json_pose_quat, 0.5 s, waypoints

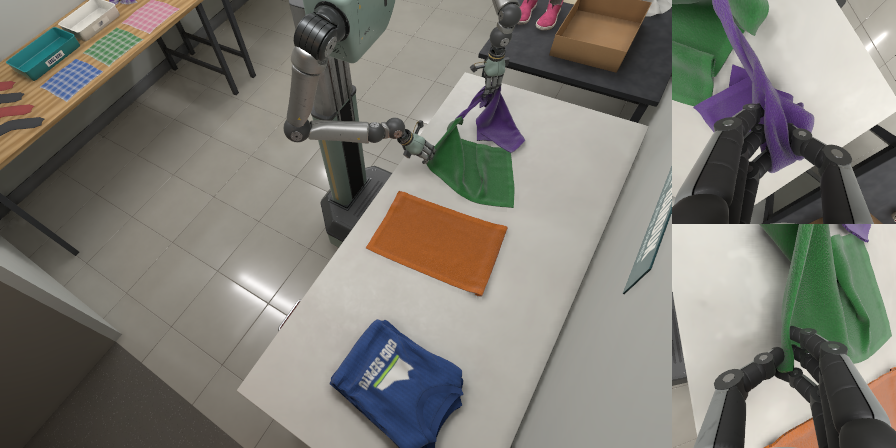R 372 -49 869, 41 36 -84, 90 -3 43, 1, tips 0 -8 143, 23 12 151, 0 10 150, -23 -7 142. L 457 307 972, -2 -3 -100, -66 75 -1, 1, tips 0 5 142, 23 -23 153, 0 -13 151, -23 7 144. Base. Camera 885 -1110 2266, -40 37 -84, 82 56 -14
{"right": {"position": [0.372, -0.049, 0.869], "rotation": [0.027, 0.659, 0.696, 0.282], "gripper": 0.001, "thumb": [0.000, -0.008, 0.143], "index": [0.023, 0.012, 0.151], "middle": [0.000, 0.010, 0.150], "ring": [-0.023, -0.007, 0.142]}, "left": {"position": [0.457, 0.307, 0.972], "rotation": [0.015, 0.351, -0.936, 0.010], "gripper": 0.001, "thumb": [0.000, 0.005, 0.142], "index": [0.023, -0.023, 0.153], "middle": [0.000, -0.013, 0.151], "ring": [-0.023, 0.007, 0.144]}, "base": [0.000, 0.000, 0.000]}

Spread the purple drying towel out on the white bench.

{"right": {"position": [0.368, -0.070, 0.858], "rotation": [0.036, 0.666, 0.698, 0.261], "gripper": 0.000, "thumb": [0.000, 0.009, 0.132], "index": [0.023, -0.013, 0.139], "middle": [0.000, -0.010, 0.140], "ring": [-0.023, -0.008, 0.141]}, "left": {"position": [0.466, 0.339, 0.981], "rotation": [0.007, 0.354, -0.935, -0.004], "gripper": 0.000, "thumb": [0.000, -0.009, 0.132], "index": [0.023, 0.014, 0.139], "middle": [0.000, 0.011, 0.140], "ring": [-0.023, 0.012, 0.141]}}
